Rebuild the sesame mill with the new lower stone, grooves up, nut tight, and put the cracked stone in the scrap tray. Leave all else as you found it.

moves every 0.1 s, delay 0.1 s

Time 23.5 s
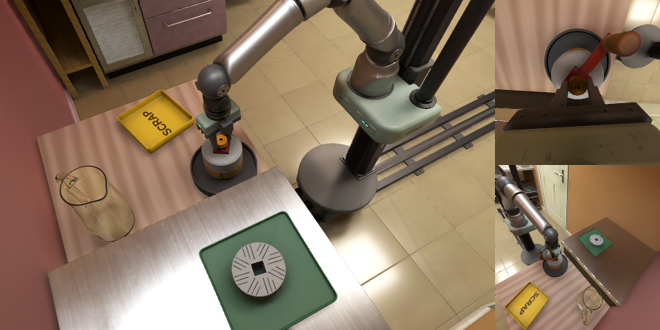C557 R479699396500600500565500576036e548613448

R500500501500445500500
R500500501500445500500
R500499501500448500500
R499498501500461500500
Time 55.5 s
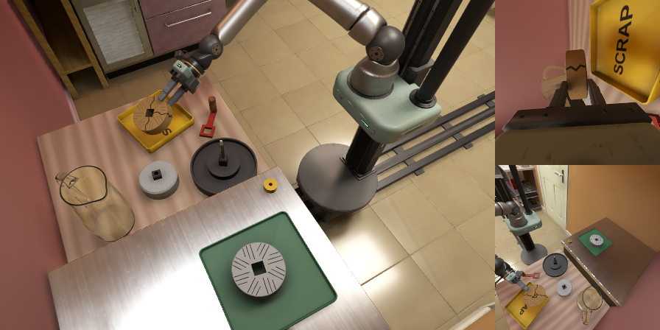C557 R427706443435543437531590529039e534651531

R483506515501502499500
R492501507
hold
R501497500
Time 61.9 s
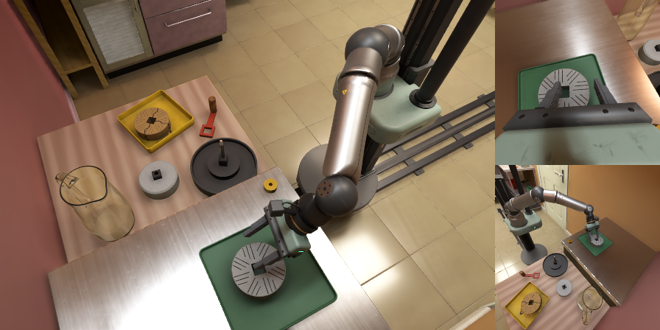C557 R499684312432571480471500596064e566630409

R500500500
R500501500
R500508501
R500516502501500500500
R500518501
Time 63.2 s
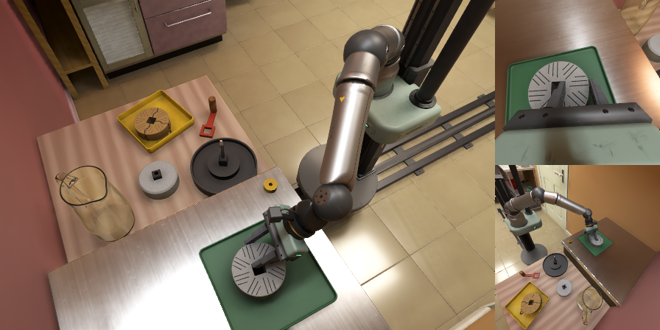C557 R499692313433571479470499595045e566631409

R500500500500500500490
R499500500500500500490
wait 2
R500500500
hold
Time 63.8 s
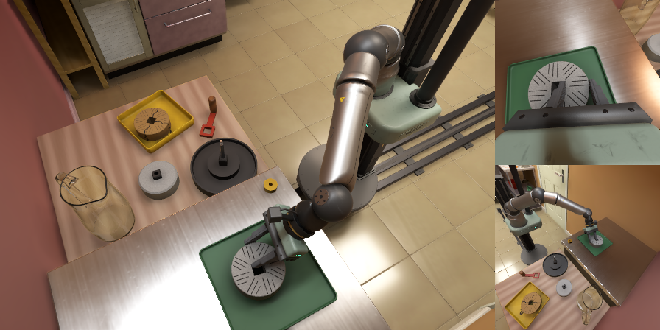C557 R499692313433571480471499596045e566631409

hold
R502490498500499500500
R507480494500497500500
R519476485498494500500
R532479478498490500500
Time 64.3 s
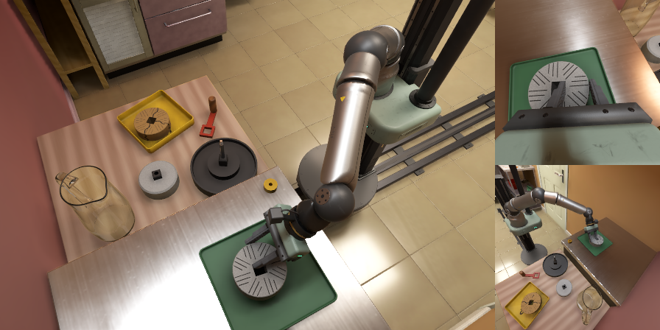C557 R500689312433572480469498595045e566631409

R540487472499487500500
R542492471498486501500
R543496472498486501500
R545497473499486500500
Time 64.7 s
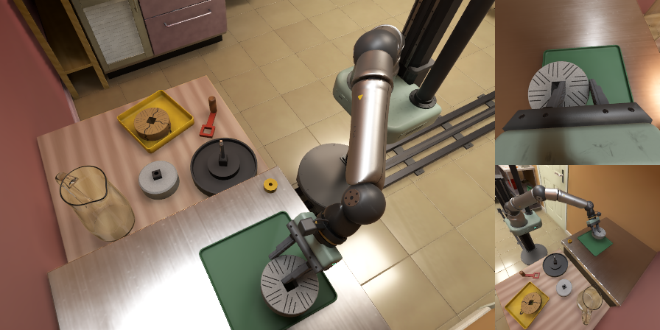C557 R516684300438571467452498588045e571629407

R546497474499486499500
R546497476499486499500
R547498478498486500500e507500494
R545499480498487500500
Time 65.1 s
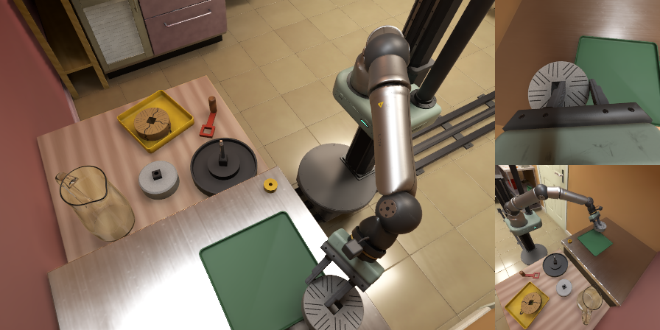C557 R536684288447572455434498575045e576630404

R539502484499489499500
R530505488499491499500
R520510492499493500500
R514514495499496500500
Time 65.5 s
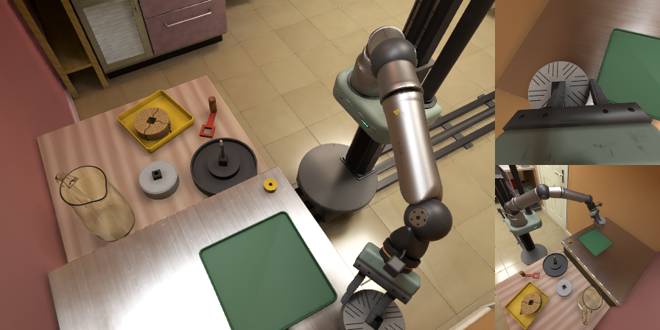C557 R553686281455571446422499563045e579631402

R508515498
R502513500
R500508501
hold
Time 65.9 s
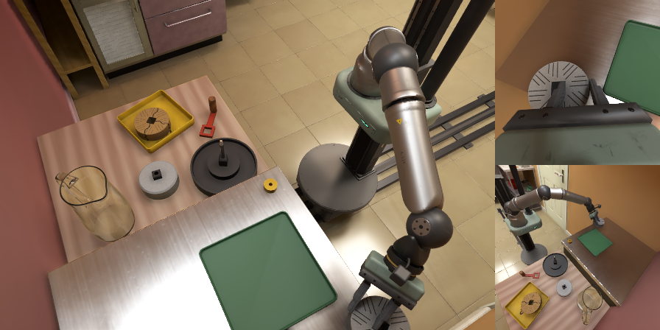C557 R556693279457571445420498560045e580633400

hold
R500502500
hold
hold
R500498501
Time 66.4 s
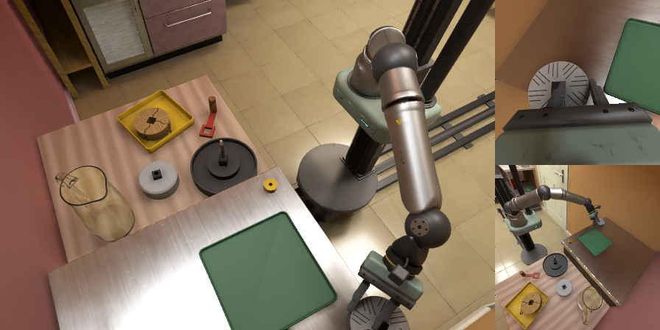C557 R557693279457571444420499560045e580633400

hold
R500498500
hold
R500498501
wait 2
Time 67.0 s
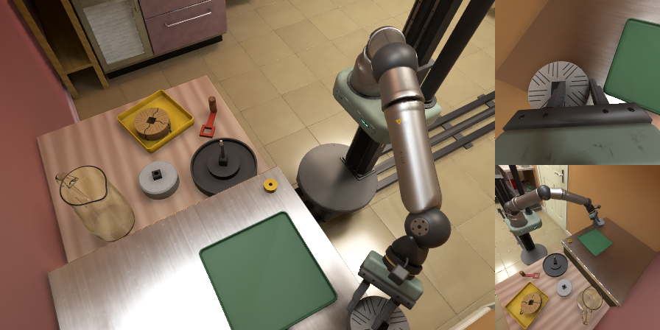C557 R557693279457571444420499560045e580632401

hold
R500500500500500500517
hold
hold
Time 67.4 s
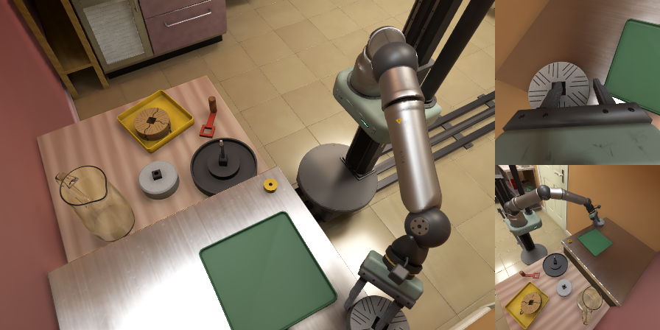C557 R556693279457571444420499560062e580632401

hold
R500498500
R500489500501499501500
R501479501501498503500
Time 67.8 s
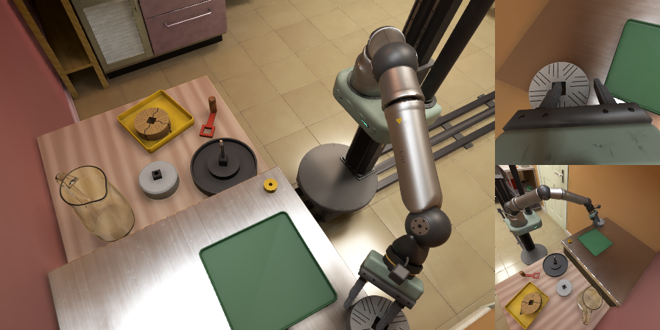C557 R556692279457571444420499560062e580632401

R503475506501497507500
R505476509502495511490
R506479511503493515500
R507482512503492516500
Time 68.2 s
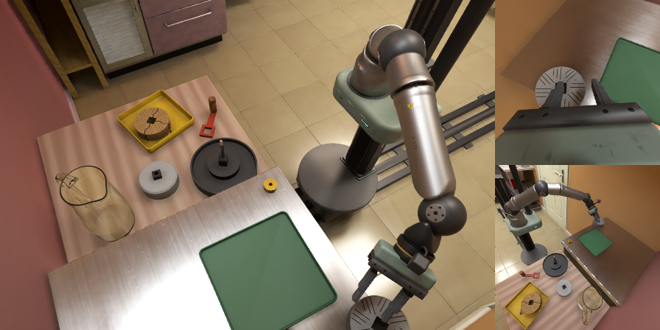C557 R558681283450565443417483553052e584624405

R508484512503492517500
R507486511503493517500
R507492510503493517500
R507496509503493517500
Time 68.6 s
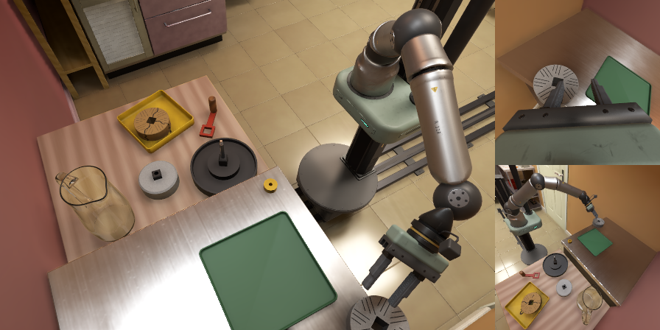C557 R562675288442554439419460542052e590617410

R507500507503493517500
R507503506503492516500
R507505506503492516500
R507506505503493517500
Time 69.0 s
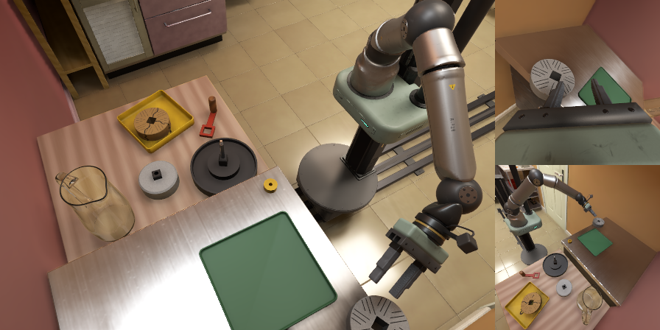C557 R565676291437542434427438530052e595614411

R507509504503493517500
R507510504503493517500
R507511504503492516500e504503497
R507512503503492516500e502504496
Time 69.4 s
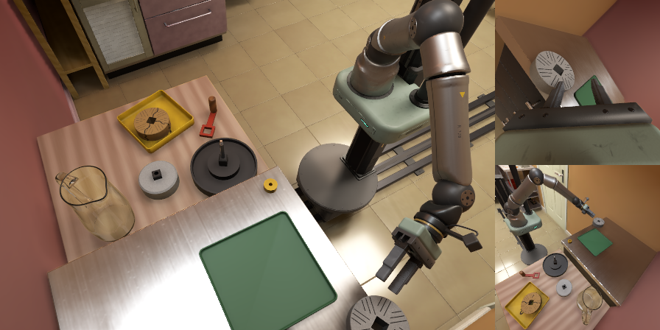C557 R567679292436530429441422521052e598614410

R507513503503493517500
R508514503503493517500
R508515503503492517500
R507515503502492516500
